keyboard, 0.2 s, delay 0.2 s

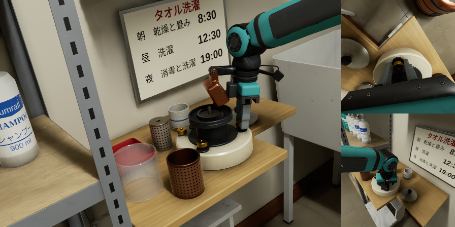R 128 444 890, -14 99 -2, 12 0 -99, 31. Camera 518, -6 40 91, 99 16 0

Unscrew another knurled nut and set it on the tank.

> s1 e15
